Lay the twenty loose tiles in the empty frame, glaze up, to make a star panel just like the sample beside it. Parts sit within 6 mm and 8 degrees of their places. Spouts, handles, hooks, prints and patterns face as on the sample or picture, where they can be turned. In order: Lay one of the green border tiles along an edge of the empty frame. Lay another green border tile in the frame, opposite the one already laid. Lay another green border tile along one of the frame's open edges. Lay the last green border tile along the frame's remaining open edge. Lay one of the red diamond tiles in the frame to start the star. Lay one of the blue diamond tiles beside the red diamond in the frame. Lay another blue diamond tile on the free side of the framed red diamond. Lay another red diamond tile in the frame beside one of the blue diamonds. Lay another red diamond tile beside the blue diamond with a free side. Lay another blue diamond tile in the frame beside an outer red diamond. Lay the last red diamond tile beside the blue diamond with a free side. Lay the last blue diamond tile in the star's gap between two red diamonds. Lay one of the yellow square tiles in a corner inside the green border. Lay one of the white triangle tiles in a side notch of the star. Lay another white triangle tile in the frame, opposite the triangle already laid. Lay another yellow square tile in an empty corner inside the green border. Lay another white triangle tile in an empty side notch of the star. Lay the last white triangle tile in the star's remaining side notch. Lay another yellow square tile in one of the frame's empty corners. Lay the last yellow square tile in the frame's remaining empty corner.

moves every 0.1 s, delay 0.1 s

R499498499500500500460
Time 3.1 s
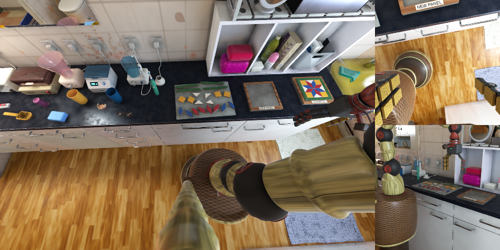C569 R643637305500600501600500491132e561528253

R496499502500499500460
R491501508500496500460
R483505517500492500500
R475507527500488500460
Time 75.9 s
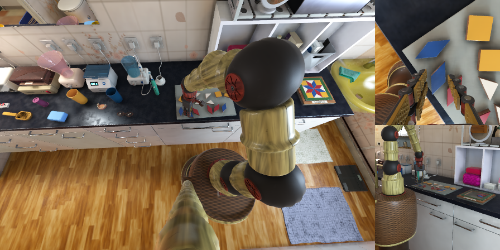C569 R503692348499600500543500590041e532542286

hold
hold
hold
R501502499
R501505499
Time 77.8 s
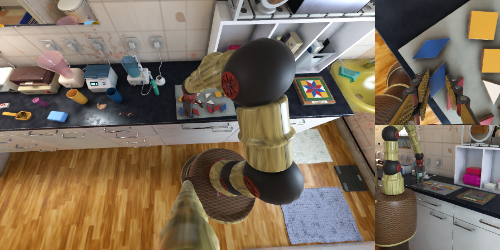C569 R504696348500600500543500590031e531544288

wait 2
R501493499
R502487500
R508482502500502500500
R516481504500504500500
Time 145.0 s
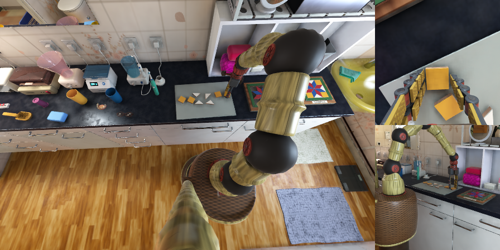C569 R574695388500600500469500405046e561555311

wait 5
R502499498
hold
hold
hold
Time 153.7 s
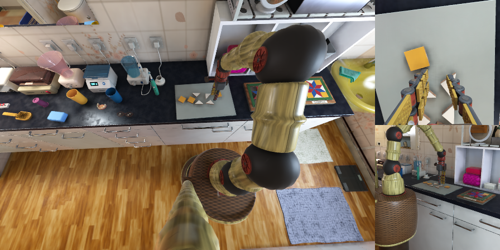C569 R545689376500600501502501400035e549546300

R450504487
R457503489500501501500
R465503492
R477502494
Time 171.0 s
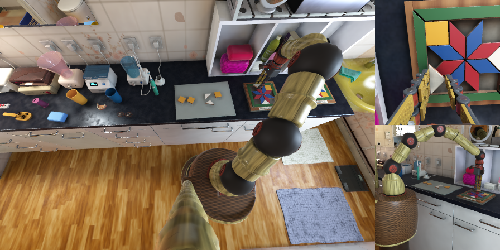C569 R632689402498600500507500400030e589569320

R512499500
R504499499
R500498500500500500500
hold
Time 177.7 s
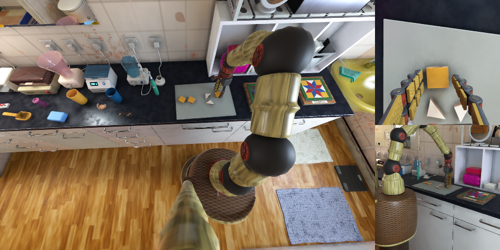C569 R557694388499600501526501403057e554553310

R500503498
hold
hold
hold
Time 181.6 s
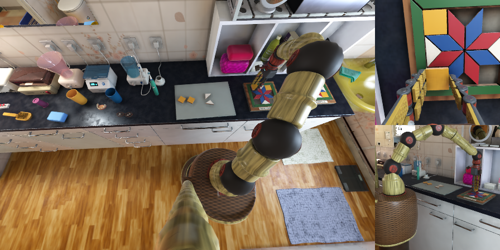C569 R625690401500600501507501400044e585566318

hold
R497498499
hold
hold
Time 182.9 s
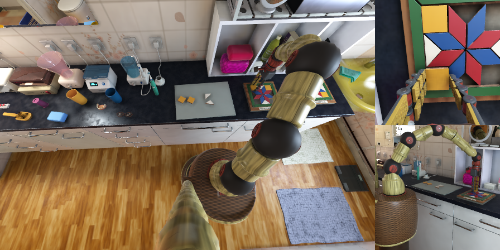C569 R624693400500600501507501400044e586567319

hold
hold
R499498499500500500510
R499498499500500500504
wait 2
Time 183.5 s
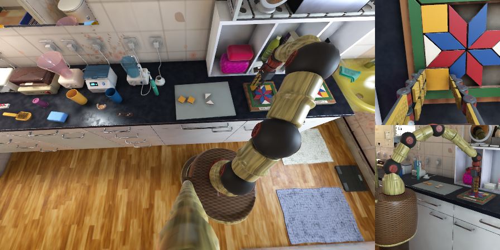C569 R624693400499600501507501400044e586567319

hold
hold
hold
hold
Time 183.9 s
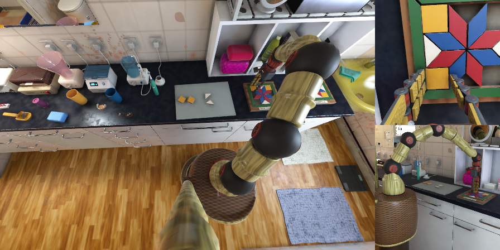C569 R624693400499600501507501400048e586567319

R499495499
R498492499500500500491
R492488498500498500500
R483488496500496500500
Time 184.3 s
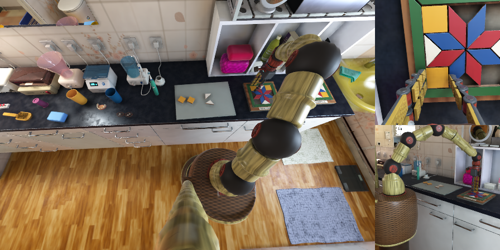C569 R624692400499600501507501400042e585567319

R469489494500493499500
R457492492500491499500
R447494492500488500500
R444495491500487500500
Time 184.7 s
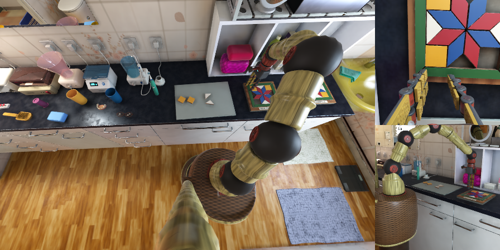C569 R611688398500600501517501402039e579561316

R443497490500487501500
R444498490500487501500
R444499490499487501500
R443499491499486500500
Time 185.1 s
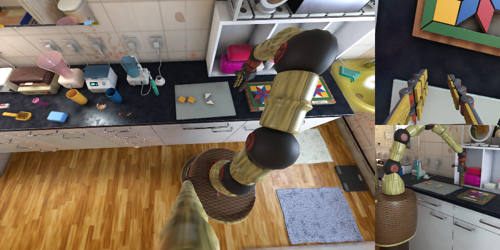C569 R589688395500600501535501406039e569555312

R443499491500486501500
R443500490500487501500
R444502490500487501500
R444502490500487501500
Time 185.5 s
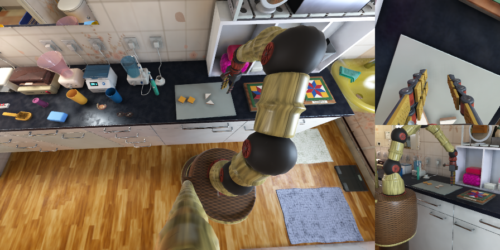C569 R566688391500600501552501415039e559552309

R446503491500487501500
R449504491500488501500
R456504492500489501500
R465504493500491501500
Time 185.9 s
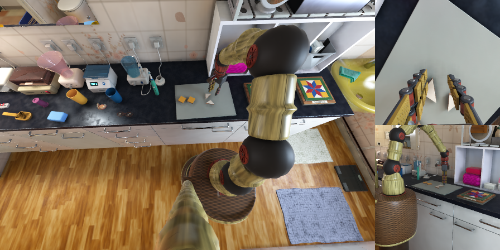C569 R545690388500600501566500425039e549551308

R478502495500494501500
R488501497
hold
R499499499
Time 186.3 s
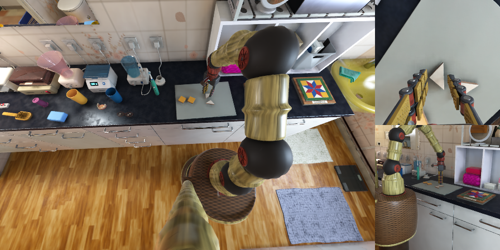C569 R536692386500600501572501430039e544551308

hold
hold
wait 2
R502498499
R503498499
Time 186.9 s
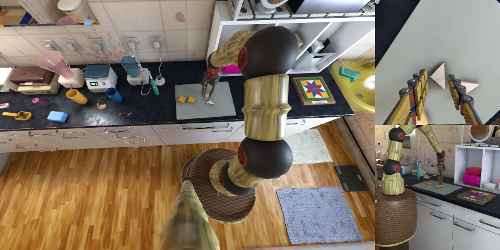C569 R536692386499600501571501430039e544551308

R503498499
hold
hold
R501501499
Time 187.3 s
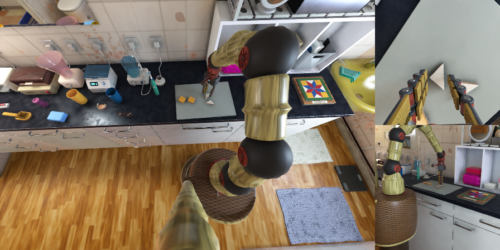C569 R537692386499600501571501430039e544551308

R501504499
R501507499
R501507499
R501505498
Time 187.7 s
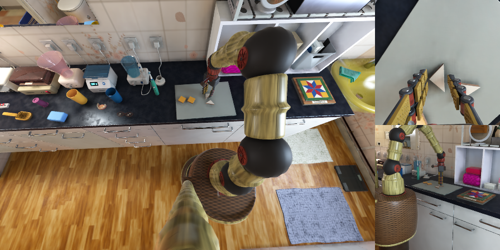C569 R537694386499600501571501430039e544552309

R501502498
hold
hold
R501498499500499500483
hold
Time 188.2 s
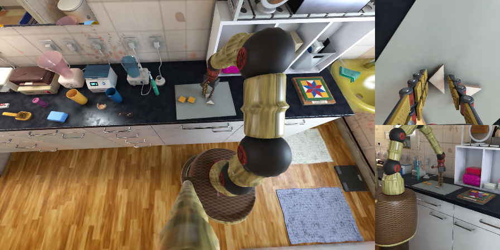C569 R537695386499600501571501430039e544553310

R501498499500500500500
hold
hold
hold
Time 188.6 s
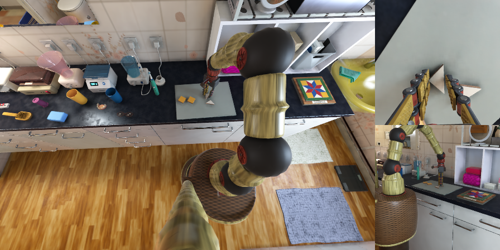C569 R537695386500600500572501430028e544553310

hold
hold
R501494499
R502488499
R508482499500498500500
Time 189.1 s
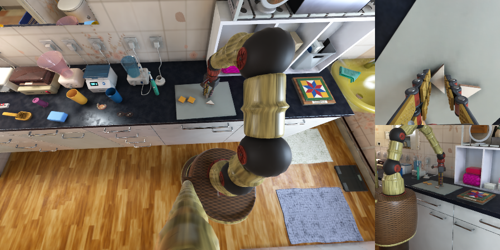C569 R537695386500600500572501430026e544553309

R518481499500496500500
R533483500500494500500
R546487500500492500500
R556491499500489500500
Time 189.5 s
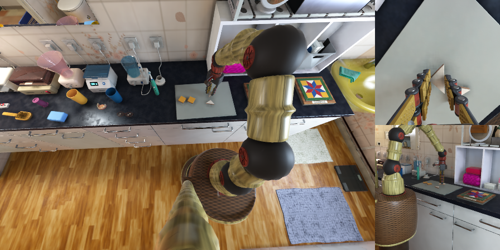C569 R543689386500600501575501434026e548550306

R560495499500488500500
R561497500500488499500
R561498500500488499500
R561498500500487499500
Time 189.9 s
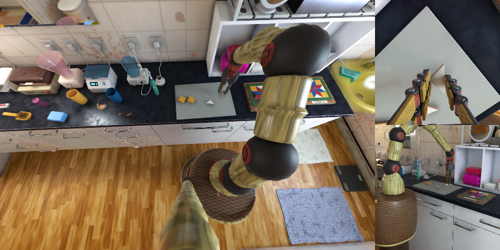C569 R566687387499600501584502446026e557550306

R562498499500487499500
R562499499500488499500
R561499499500488499500
R561499500500488499500
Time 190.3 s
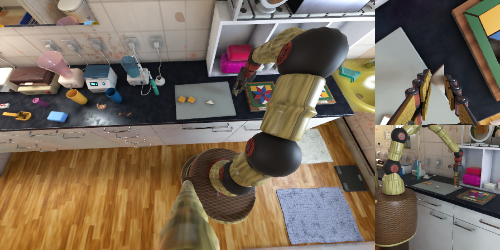C569 R590687387499600500592501462026e568552307

R561498500501488499500
R561499500501488499500
R560500499500488499500
R560501500500488499500
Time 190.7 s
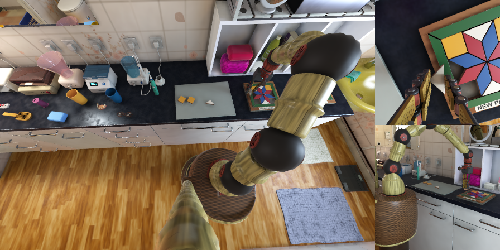C569 R615687388499600501598502478026e579556309

R559501500500488499500
R558502500501488499500
R554502499501488499500
R547502500501490498500
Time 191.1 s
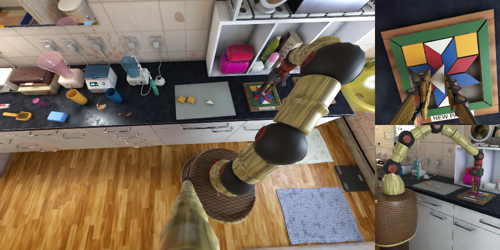C569 R639688388498600500600502495026e592563311

R537501500500492498500
R524501500500495499500
R513500499500497499500
hold
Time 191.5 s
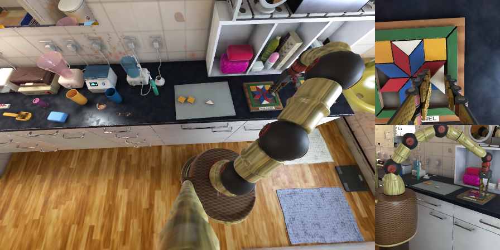C569 R654689388499600501600501507026e599569313

hold
hold
R499498500
hold
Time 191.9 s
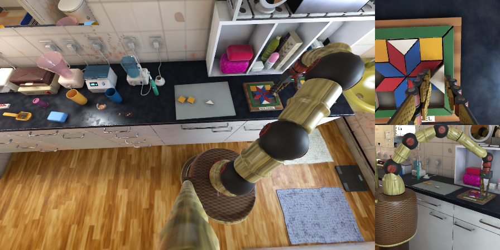C569 R656690388500600501600500508026e600570313

R500499499
R499501499
R499503499
R498504499
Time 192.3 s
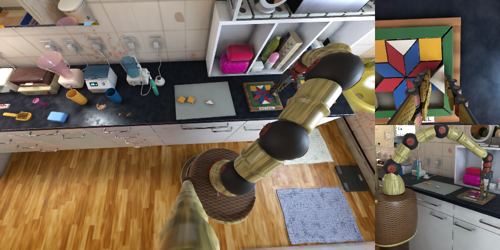C569 R656690388500600501600500508026e601570313

R499504499
R498504499
R499503499
hold
